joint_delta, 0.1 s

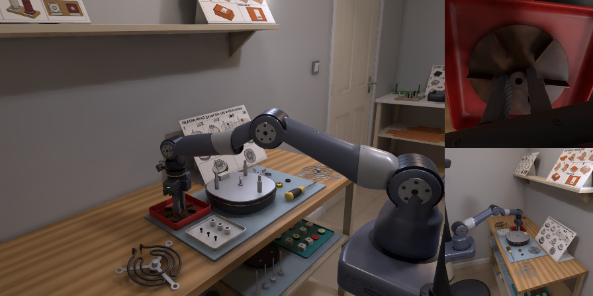R joints -19 77 22 0 80 -2, 702 221 34, 1 1 -100, 36 -93 0, 21. Torso joints 539. Base. Camera -108 803 571, 67 -67 -31, -72 -69 -5

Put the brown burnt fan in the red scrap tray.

R500503501500495500479 B500500500
